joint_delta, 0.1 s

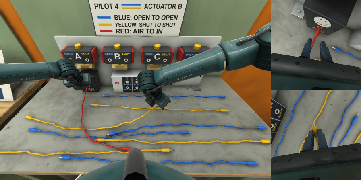R joints 107 16 -120 106 -101 84 -39, 460 -120 92, 30 -40 -87, -79 -61 0, 13. L joints 99 50 -113 98 -117 60 -110, 580 283 95, 50 12 -86, 20 -98 -2, 23. Torso joints 358. Base. Head 0 42. Camera 113 0 493, 74 0 -67, 0 -100 0

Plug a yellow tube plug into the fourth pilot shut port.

R517536491518437429338487 L503456498520482607703500 T501 B500500500 E500500
